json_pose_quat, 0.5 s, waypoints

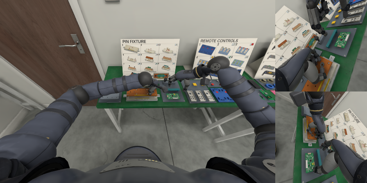R 500 -245 915, 0 0 -100, 56 83 0, 70, tips 15 4 125, 23 89 125, 6 89 125, -10 40 66, -22 39 60. L 515 -104 847, 0 0 -100, -83 56 0, 12, tips 17 -28 107, 17 -66 108, 6 -44 72, -10 -40 62, -22 -40 56. Base. Head 0 52. Camera 125 0 1348, 62 0 -79, 0 -100 0
{"right": {"position": [0.500, -0.245, 0.915], "rotation": [0.001, 0.294, 0.956, -0.001], "gripper": 0.070, "thumb": [0.015, 0.004, 0.125], "index": [0.023, 0.089, 0.125], "middle": [0.006, 0.089, 0.125], "ring": [-0.010, 0.040, 0.066], "little": [-0.022, 0.039, 0.060]}, "left": {"position": [0.515, -0.104, 0.847], "rotation": [0.000, -0.469, 0.883, 0.000], "gripper": 0.012, "thumb": [0.017, -0.028, 0.107], "index": [0.017, -0.066, 0.108], "middle": [0.006, -0.044, 0.072], "ring": [-0.010, -0.040, 0.062], "little": [-0.022, -0.040, 0.056]}, "base": [0.000, 0.000, 0.000], "head": [0.000, 0.908]}

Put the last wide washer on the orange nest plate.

{"right": {"little": [-0.021, 0.040, 0.059]}, "left": {"position": [0.520, -0.090, 0.885], "rotation": [0.000, -0.465, 0.885, 0.000], "middle": [0.006, -0.044, 0.074], "ring": [-0.010, -0.040, 0.066], "little": [-0.022, -0.040, 0.059]}, "head": [-0.002, 0.908]}
